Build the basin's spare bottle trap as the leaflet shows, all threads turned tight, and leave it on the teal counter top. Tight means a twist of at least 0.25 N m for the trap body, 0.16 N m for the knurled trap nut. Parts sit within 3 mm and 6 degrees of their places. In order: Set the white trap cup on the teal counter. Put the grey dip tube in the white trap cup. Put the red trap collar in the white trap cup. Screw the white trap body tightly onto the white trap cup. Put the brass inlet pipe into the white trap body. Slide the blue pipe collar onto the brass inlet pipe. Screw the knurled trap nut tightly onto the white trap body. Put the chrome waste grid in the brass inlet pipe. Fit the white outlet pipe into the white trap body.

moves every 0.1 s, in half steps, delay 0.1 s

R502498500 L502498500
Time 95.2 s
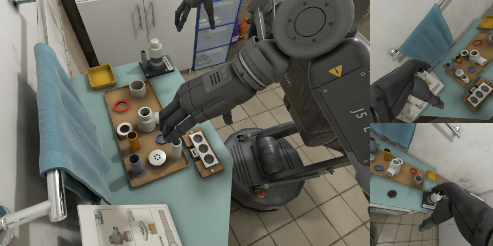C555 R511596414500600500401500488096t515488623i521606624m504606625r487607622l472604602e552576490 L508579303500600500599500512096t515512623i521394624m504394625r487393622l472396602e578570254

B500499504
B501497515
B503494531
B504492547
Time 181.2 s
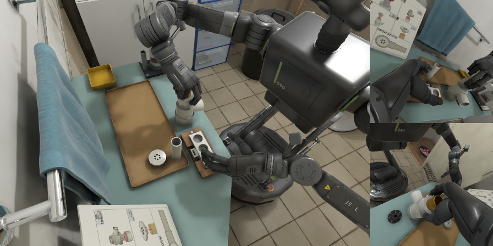C555 R503624361500600500581500441046t515517624i523577625m505577625r490543556l478542551e492597445 L528631320446534577582500557085t515503624i521404626m504403626r487403622l472403606e636622250

hold
R502506502
R502512502502504500500
R502512502502526500500
R502512502502552498500
R502512502500580498500
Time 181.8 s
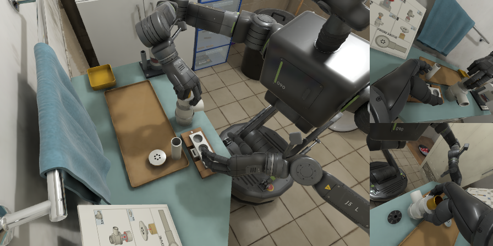C555 R503625361500600501578501437045t514517624i523577625m505577625r490543556l478542551e492597446 L528631320446534577582500557085t515503624i521404626m504403626r487403622l472403606e636622250

R502512502500600500500e530492569
R504512501502608500500e529488563
R504512501500610500500e525484546
R504512501500608498500e516484527
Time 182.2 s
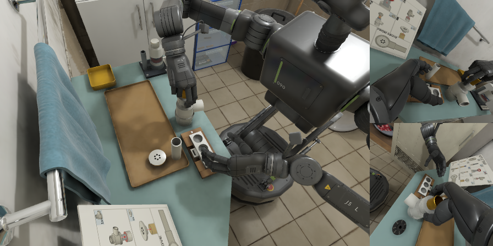C555 R503625361500600500529500404045t514517624i523577625m505577625r490543556l478542551e497596457 L528631320446534577582500557085t515503624i521404626m504403626r487403622l472403606e636622250

R504512501500610498500
R504512501500608498500
R504512499500608500500
R502512498502612500500
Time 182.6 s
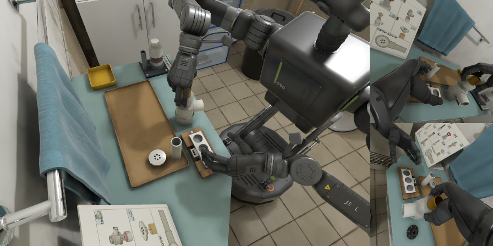C555 R503625361501600500460500408045t513517624i523577625m505577625r490543556l478542551e498592459 L528631320446534577582500557085t515503624i521404626m504403626r487403622l472403606e636622250

R502512498502614498500e470452404
R502512498502614498500e474448387
R502512498502614500500e487434383
R502514498502616500500e508410380
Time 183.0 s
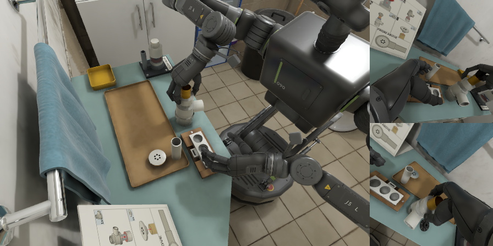C555 R503625360501600499409501459045t513517624i523577625m505577625r490543556l478542551e494583444 L528631320446534577582500557085t515503624i521404626m504403626r487403622l472403606e636622250

R502514498502616500500e530386391
R502514500502616498500e552378398
R500512502502616498500e561392406
R500512502502604500500e556420419
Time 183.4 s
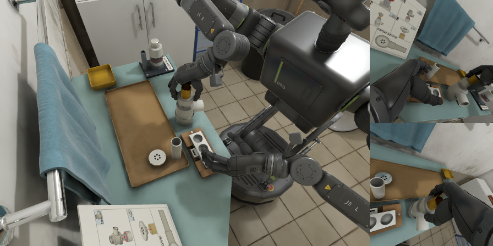C555 R503625360500600499405500532045t512517624i523577625m505577625r490543556l478542551e499563424 L528630320446534577582500557085t515503624i521404626m504403626r487403622l472403606e636621250

R500512500500586500500e535458439
R500502500500556500500
R502492502
R502490502500490498500
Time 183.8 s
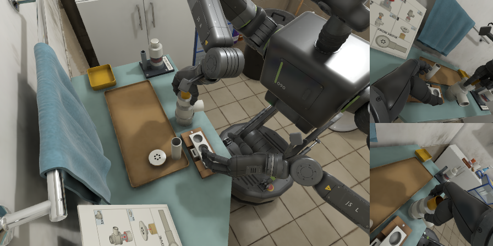C555 R503625360499600499438500578045t512517624i523577625m505577625r490543556l478542551e507552412 L528631320446534577582500557085t515503624i521404626m504403626r487403622l472403606e636622250

R502490502500460500500
R502492502498428500500
R504494503498404500500
R504496503500392500500t503541486i498479495
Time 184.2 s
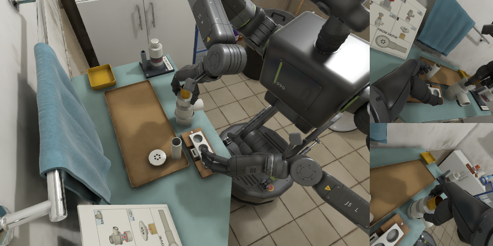C555 R503624360500600499423500564045t514517624i523577625m505577625r490543556l478542551e506552416 L528631319446534577582500557085t515503624i521404626m504403626r487403622l472403606e636622250

R501498504500388500500
R501498504500388500500
R501498504498388500500
R504498503500388500500e495568617
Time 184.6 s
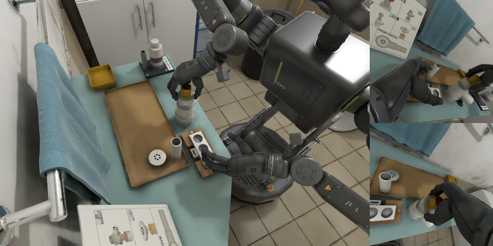C555 R504624360501600499400501496045t513517624i524577625m505577625r490543556l478542551e503559435 L528631320446534577582500557085t515503624i521404626m504403626r487403622l472403606e636621250

R502498502500386500500
R502496502500390500500
R499496504498394500500
R500496502498398500500e506558553
